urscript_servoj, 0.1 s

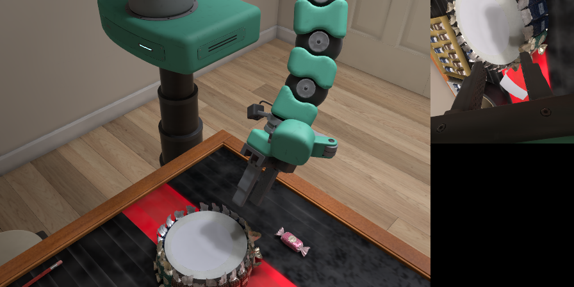R joints -67 18 -17 23 -24 12 29, 270 527 883, 56 -3 -82, -82 5 -57, 42. Torso joints 395. Camera 658 850 1432, -53 -55 -65, -72 70 -1
servoj([-1.1770, 0.3088, -0.2979, 0.4057, -0.4265, 0.2141, 0.5077])
rq_move(158)
set_torso([0.395])

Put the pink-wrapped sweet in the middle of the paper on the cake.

servoj([-1.2517, 0.3112, -0.1684, 0.3944, -0.4087, 0.2163, 0.3482])
